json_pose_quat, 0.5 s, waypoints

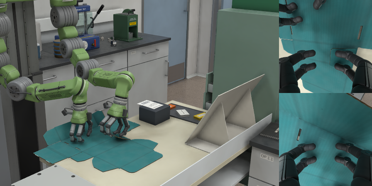R 463 -41 821, 0 1 -100, -41 91 1, 46, tips 19 -30 131, 18 31 131, -18 31 130, -18 -31 130. L 594 27 852, -1 -31 -95, 1 95 -31, 45, tips 18 30 130, 18 -31 131, -18 -31 130, -18 31 131. Base. Camera 1729 -1087 1607, -62 71 -33, 75 66 0
{"right": {"position": [0.463, -0.041, 0.821], "rotation": [0.003, -0.212, 0.977, 0.004], "gripper": 0.046, "thumb": [0.019, -0.030, 0.131], "index": [0.018, 0.031, 0.131], "middle": [-0.018, 0.031, 0.130], "ring": [-0.018, -0.031, 0.130]}, "left": {"position": [0.594, 0.027, 0.852], "rotation": [0.003, -0.005, -0.987, 0.159], "gripper": 0.045, "thumb": [0.018, 0.030, 0.130], "index": [0.018, -0.031, 0.131], "middle": [-0.018, -0.031, 0.130], "ring": [-0.018, 0.031, 0.131]}, "base": [0.000, 0.000, 0.000]}

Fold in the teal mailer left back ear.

{"right": {"position": [0.462, -0.042, 0.812], "rotation": [0.002, -0.211, 0.977, 0.003], "gripper": 0.054, "thumb": [0.019, -0.032, 0.133], "index": [0.018, 0.037, 0.134], "ring": [-0.018, -0.032, 0.132]}, "left": {"position": [0.594, 0.018, 0.835], "rotation": [0.006, -0.004, -0.990, 0.140], "gripper": 0.046, "index": [0.018, -0.032, 0.131], "middle": [-0.018, -0.031, 0.131], "ring": [-0.018, 0.031, 0.130]}}
